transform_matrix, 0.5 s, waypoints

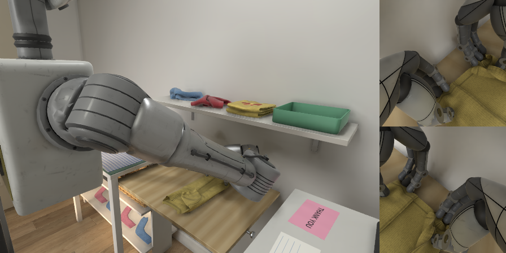R 751 -55 744, 0 14 -99, 97 25 3, 28, tips 15 28 134, 25 73 135, 6 73 135, -11 74 131. L 750 51 745, 0 -14 -99, -96 26 -3, 28, tips 15 -29 134, 25 -73 135, 6 -73 135, -11 -74 131. Base. Camera -69 -563 1299, 70 66 -29, 69 -72 2
right matrix: -0.255 0.967 -0.001 0.751 0.957 0.253 0.139 -0.055 0.135 0.035 -0.990 0.744; gripper: 0.028; thumb: 0.015 0.028 0.134; index: 0.025 0.073 0.135; middle: 0.006 0.073 0.135; ring: -0.011 0.074 0.131
left matrix: -0.263 -0.965 -0.004 0.750 -0.955 0.261 -0.137 0.051 0.134 -0.033 -0.991 0.745; gripper: 0.028; thumb: 0.015 -0.029 0.134; index: 0.025 -0.073 0.135; middle: 0.006 -0.073 0.135; ring: -0.011 -0.074 0.131
base: 0.000 0.000 0.000

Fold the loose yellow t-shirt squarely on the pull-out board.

right matrix: -0.255 0.967 0.008 0.751 0.958 0.252 0.139 -0.055 0.133 0.043 -0.990 0.741; gripper: 0.013; thumb: 0.016 0.035 0.134; index: 0.025 0.065 0.135; middle: 0.006 0.063 0.135; ring: -0.011 0.064 0.131
left matrix: -0.262 -0.965 -0.004 0.750 -0.956 0.260 -0.137 0.051 0.133 -0.032 -0.991 0.742; gripper: 0.015; thumb: 0.016 -0.035 0.134; index: 0.025 -0.065 0.135; middle: 0.006 -0.065 0.135; ring: -0.011 -0.064 0.131
